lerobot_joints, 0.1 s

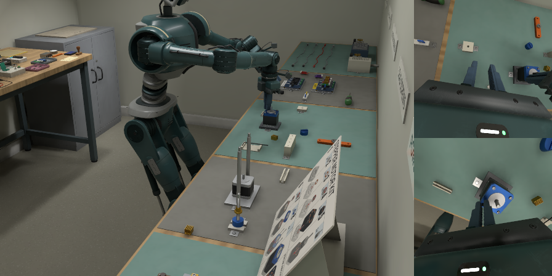R joints 89 8 -99 80 -89 81 29, 470 21 80, 0 0 -100, 68 -73 0, 6. L joints 48 54 -51 132 -143 85 57, 473 198 149, 67 -6 -74, -10 -100 0, 26. Torso joints 420. Base. Camera 820 -1769 714, -30 87 -40, 94 33 0
{"right_j1.pos": 89.1, "right_j2.pos": 8.5, "right_j3.pos": -98.8, "right_j4.pos": 80.5, "right_j5.pos": -89.2, "right_j6.pos": 81.0, "right_j7.pos": 29.1, "right_grip.pos": 5, "left_j1.pos": 47.6, "left_j2.pos": 53.7, "left_j3.pos": -51.2, "left_j4.pos": 131.6, "left_j5.pos": -143.0, "left_j6.pos": 84.9, "left_j7.pos": 57.4, "left_grip.pos": 24, "t1.pos": 419.8, "forward.pos": 0.0, "left.pos": 0.0, "turn_left.pos": 0.0}

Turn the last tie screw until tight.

{"right_j1.pos": 89.3, "right_j2.pos": 8.5, "right_j3.pos": -99.1, "right_j4.pos": 80.5, "right_j5.pos": -89.0, "right_j6.pos": 80.6, "right_j7.pos": 57.7, "right_grip.pos": 0, "left_j1.pos": 47.4, "left_j2.pos": 53.8, "left_j3.pos": -51.3, "left_j4.pos": 131.6, "left_j5.pos": -143.3, "left_j6.pos": 84.7, "left_j7.pos": 57.5, "left_grip.pos": 24, "t1.pos": 421.0, "forward.pos": 0.1, "left.pos": 0.0, "turn_left.pos": 0.0}
